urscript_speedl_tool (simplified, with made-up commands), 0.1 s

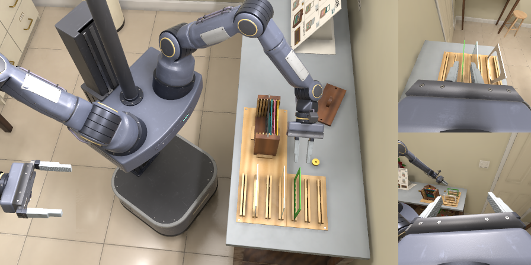R -377 856 332, 98 21 0, 4 -16 -99, 110. L 267 1186 548, -10 57 -81, -99 0 12, 28. Base. Camera 2169, -5 87 48, 100 6 0

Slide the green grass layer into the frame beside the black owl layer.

right: speedl(in_tool([0.000, 0.000, 0.000, 0.00, 0.00, 0.00]), a=5)
right: rq_move(0)
left: speedl(in_tool([-0.001, -0.006, 0.007, 0.00, 0.00, 0.00]), a=5)
left: rq_move(190)
set_base([0.000, 0.000, 0.00])
